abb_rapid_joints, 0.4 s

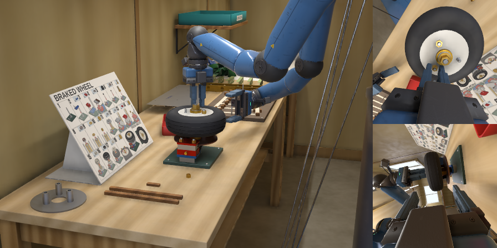R joints 48 1 64 80 -110 -28, 385 -247 128, 43 90 0, 0 0 -100, 88. L joints -37 25 82 0 -107 156, 477 -87 181, 0 0 -100, 88 48 0, 19. Torso joints 818. Camera 179 1456 556, 21 -94 -28, -98 -21 -1
T_ROB_R: MoveAbsJ [48.2,0.8,63.6,79.6,-110.1,-27.5], vmax, fine, tool0;
T_ROB_R: g_MoveTo 88.0;
T_ROB_L: MoveAbsJ [-37.4,24.6,82.4,-0.2,-107.0,156.2], vmax, fine, tool0;
T_ROB_L: g_MoveTo 19.0;
Set_torso [817.8];

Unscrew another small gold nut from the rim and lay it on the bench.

T_ROB_R: MoveAbsJ [48.1,0.8,63.5,79.6,-110.1,-27.5], vmax, fine, tool0;
T_ROB_L: MoveAbsJ [-37.4,25.0,84.7,-0.1,-109.5,128.2], vmax, fine, tool0;
